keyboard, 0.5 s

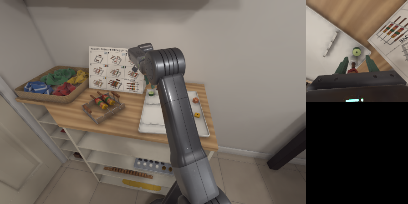R -19 460 747, 8 99 7, -59 -1 80, 53. Base. Head 40 39. Camera 673, 0 63 78, 100 0 0

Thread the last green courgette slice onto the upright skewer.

> d4 f21 w2 i11 l16
